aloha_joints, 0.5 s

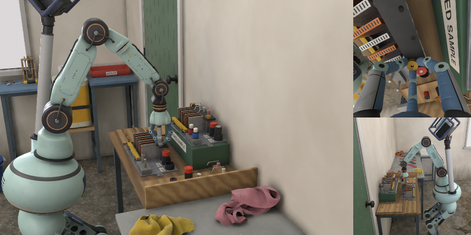R joints 5 12 118 2 39 47, 388 -37 88, 0 0 -100, 59 -81 0, 20, tips 0 -18 146, 17 10 147, -14 10 147. Torso joints 214. Base. Camera -87 -1645 782, 31 89 -33, 94 -33 -1
[0.094, 0.214, 2.067, 0.029, 0.684, 0.825, 0.14, 0.000, -0.018, 0.146, 0.017, 0.010, 0.147, -0.014, 0.010, 0.147, 0.214, 0.000, 0.000, 0.000]

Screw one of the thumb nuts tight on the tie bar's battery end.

[0.094, 0.212, 2.069, 0.034, 0.688, 1.966, 0.03, 0.000, -0.014, 0.144, 0.007, 0.005, 0.143, -0.005, 0.002, 0.142, 0.214, 0.000, 0.000, 0.000]
